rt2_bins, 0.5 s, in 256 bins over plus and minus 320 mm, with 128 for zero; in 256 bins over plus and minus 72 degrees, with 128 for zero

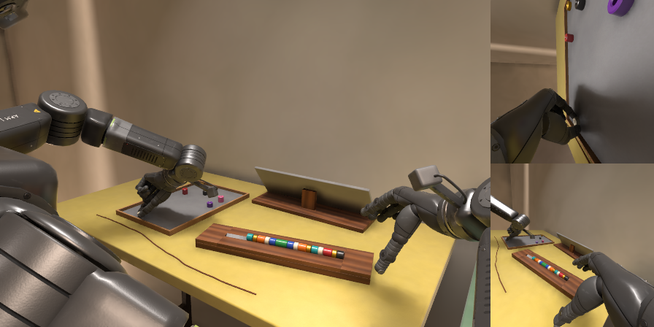R 546 -293 134, 1 58 -81, 81 47 34, 96, tips 15 -12 123, 21 106 124, 4 106 125, -13 107 122, -28 104 102. L 545 327 19, -56 39 -73, -57 -82 0, 5, tips 14 -32 125, 15 -61 126, 7 -44 74, -10 -40 66, -22 -39 59. Base. Camera -7 -450 407, 76 59 -27, 61 -79 0

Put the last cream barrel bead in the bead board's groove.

0 128 128 128 128 128 128 0 128 128 128 128 128 128 128 128 128 128 128 128 128 128 128 129 114 147 115 118 122 255 128 128 128 128 128 128 128 128 127 128 128 127 128 128 128 128 128 128
